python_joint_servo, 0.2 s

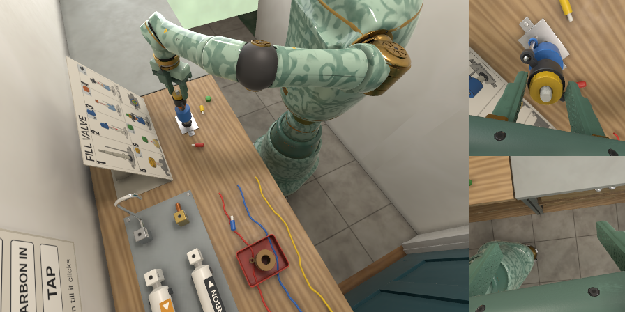R joints -25 75 72 142 -125 127 -22, 305 -379 293, 42 10 -90, 30 -95 4, 110. L joints 110 5 -109 63 139 -96 134, 560 25 176, 0 0 -100, -77 63 0, 45. Torso joints 343. Base. Camera 497 585 725, -11 -46 -88, -97 22 1
right.servo_j([-0.439, 1.300, 1.264, 2.482, -2.175, 2.225, -0.384])
right.gripper.move(0.110)
left.servo_j([1.914, 0.085, -1.909, 1.096, 2.429, -1.673, 2.334])
left.gripper.move(0.045)
torso.move(0.343)
base.move(0.000, 0.000, 0.000)

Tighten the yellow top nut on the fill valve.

left.servo_j([1.913, 0.086, -1.907, 1.096, 2.428, -1.674, 2.329])
